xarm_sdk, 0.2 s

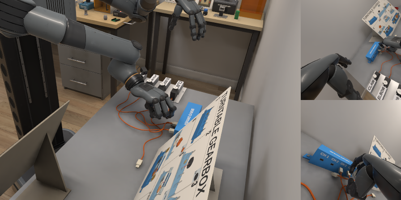R 642 109 45, 46 3 -89, 89 3 46, 4, tips 18 32 107, 25 61 109, 6 44 74, -13 40 66. L 492 355 245, 0 0 -100, -100 0 0, 96, tips 17 13 122, 29 -106 123, 6 -107 125, -18 -107 121. Base. Camera 1064 -431 564, -56 62 -55, 71 70 8
right.set_servo_cartesian([641.6, 109.2, 45.1, 152.3, -1.0, 92.2])
right.set_gripper_position(37)
right.move_thumb(17.5, 31.8, 107.2)
right.move_index(25.2, 61.2, 109.2)
right.move_middle(5.6, 43.7, 74.4)
right.move_ring(-13.1, 40.3, 66.5)
left.set_servo_cartesian([492.1, 354.6, 244.7, 179.9, -0.1, -90.0])
left.set_gripper_position(850)
left.move_thumb(16.9, 12.7, 121.9)
left.move_index(29.1, -106.0, 123.5)
left.move_middle(5.6, -106.9, 124.6)
left.move_ring(-18.0, -107.0, 121.0)
base.move(0.0, 0.0, 0.0)

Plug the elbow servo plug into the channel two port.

right.set_servo_cartesian([643.7, 109.4, 41.9, 152.3, -1.0, 92.2])
right.set_gripper_position(41)
right.move_thumb(17.6, 31.8, 107.2)
right.move_index(25.1, 60.6, 109.4)
right.move_middle(5.6, 43.7, 74.5)
right.move_ring(-13.1, 40.3, 66.6)
left.set_servo_cartesian([492.0, 354.6, 244.9, 180.0, 0.0, -90.0])
